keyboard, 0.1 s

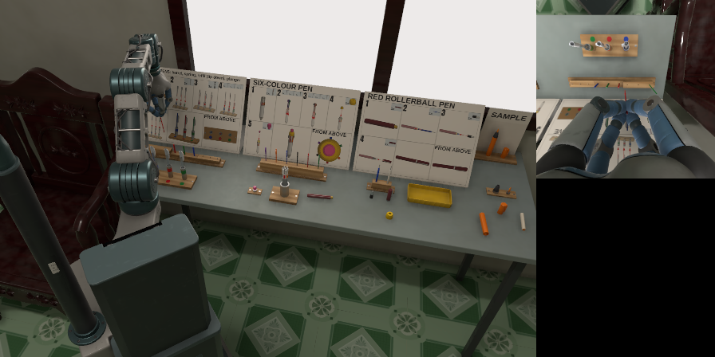R -399 956 1406, 0 100 0, -53 0 85, 0, tips 0 -8 157, 10 0 158, 0 8 158, -6 0 157. Base. Camera 1181, 0 68 74, 100 1 0

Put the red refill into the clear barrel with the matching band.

> d5 r10 s20
